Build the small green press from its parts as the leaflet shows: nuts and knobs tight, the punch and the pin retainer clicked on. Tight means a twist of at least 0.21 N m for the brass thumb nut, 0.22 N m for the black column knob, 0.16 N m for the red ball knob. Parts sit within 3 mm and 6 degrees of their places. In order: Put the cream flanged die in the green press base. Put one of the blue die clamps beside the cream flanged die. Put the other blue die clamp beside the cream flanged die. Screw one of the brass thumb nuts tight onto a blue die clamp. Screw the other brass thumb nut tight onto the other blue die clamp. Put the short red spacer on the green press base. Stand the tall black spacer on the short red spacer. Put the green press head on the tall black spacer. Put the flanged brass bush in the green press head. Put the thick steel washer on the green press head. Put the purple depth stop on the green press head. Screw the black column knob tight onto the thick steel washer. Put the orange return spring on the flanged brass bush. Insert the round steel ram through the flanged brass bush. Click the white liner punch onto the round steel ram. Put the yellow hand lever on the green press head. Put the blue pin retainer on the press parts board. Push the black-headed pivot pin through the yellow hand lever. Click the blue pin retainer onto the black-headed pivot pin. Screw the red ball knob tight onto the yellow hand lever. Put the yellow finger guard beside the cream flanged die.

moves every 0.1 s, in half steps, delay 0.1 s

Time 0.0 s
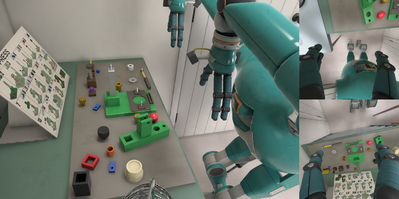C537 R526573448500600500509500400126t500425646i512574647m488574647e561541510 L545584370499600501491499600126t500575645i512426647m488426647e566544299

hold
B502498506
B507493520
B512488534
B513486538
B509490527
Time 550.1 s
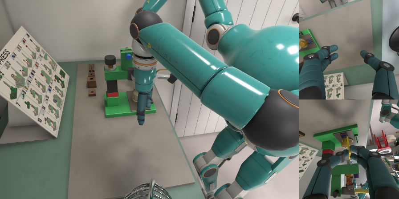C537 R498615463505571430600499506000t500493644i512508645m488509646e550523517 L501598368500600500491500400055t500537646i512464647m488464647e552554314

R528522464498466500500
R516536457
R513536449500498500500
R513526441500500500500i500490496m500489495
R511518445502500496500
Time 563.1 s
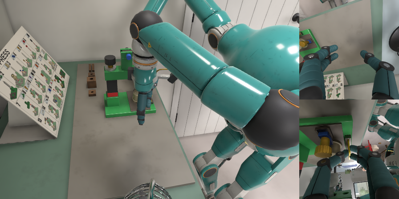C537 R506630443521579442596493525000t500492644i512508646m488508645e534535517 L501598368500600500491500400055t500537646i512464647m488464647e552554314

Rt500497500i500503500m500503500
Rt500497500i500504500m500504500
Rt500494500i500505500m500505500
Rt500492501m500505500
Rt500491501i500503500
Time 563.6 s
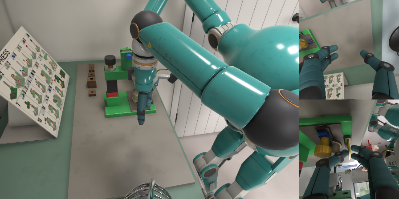C537 R506630443521579442596493525006t500489644i512513646m488512646e534535517 L501598368500600500491500400055t500537646i512464647m488464647e552554314

Rt500491502m500502501
Rt500492502
Rt500492502i500501501
hold
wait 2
R492496506
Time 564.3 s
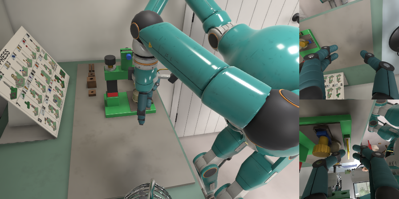C537 R507629443521579442596493526017t500482645i512516647m488516647e534535517 L501598368500600500491500400055t500537646i512464647m488464647e552554314

R489482515498500502500
R487468527498502506500
R488458535498504508500t500498501
R486452545504508506500t500503500
R483452555510518503500t500505500e555450489
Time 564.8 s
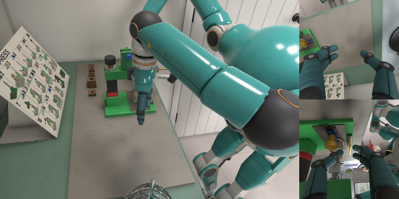C537 R504622449516579441597498524022t500477646i512516647m488516647e540530518 L501598368500600500491500400055t500537646i512464647m488464647e552554314

R480452567518532501500t500505499e566452490
R476450579524542501500e571456488
R476450581526544499500e567464488
R476452577526544499500e558478495
R480460565522538499500e544494508
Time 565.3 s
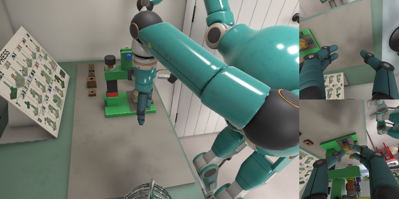C537 R497609469498589455599497490017t500482646i512516647m488516647e557518515 L501598368500600500491500400055t500537646i512464647m488464647e552554314

R485472549516528499500e531504514
R490482533510518499500e517508513
R493490520508510500500e508506508
R496494508e504502504
R498498502502502500500
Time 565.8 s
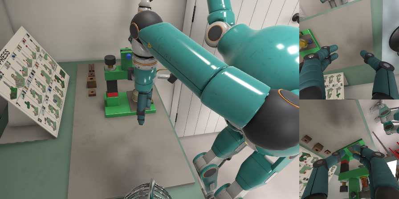C537 R494603479490594467596499471017t500482646i512516647m488516647e565518518 L501598368500600500491500400055t500537646i512464647m488464647e552554314

hold
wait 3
Rt500492500i500508500m500508500
Rt500484500i500516500m500517500
Rt500480500i500521500m500521500
hold
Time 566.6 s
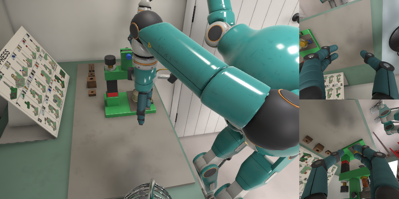C537 R494603479490594467595500470029t500476646i512522647m488522647e565518517 L501598368500600500491500400055t500537646i512464647m488464647e552554314

hold
hold
hold
Rt500499500
hold
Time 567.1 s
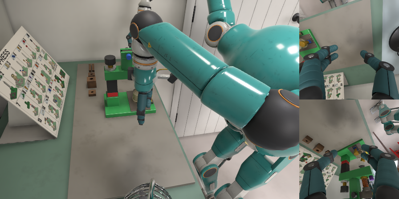C537 R494603479490594467595500470059t500462646i512538647m488538647e565518517 L501598368500600500491500400055t500537646i512464647m488464647e552554314

hold
hold
hold
hold
hold
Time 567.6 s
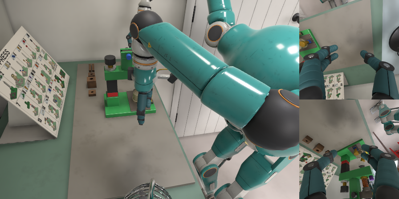C537 R494603479490594467595500470060t500461646i512538647m488538647e565518517 L501598368500600500491500400055t500537646i512464647m488464647e552554314

done
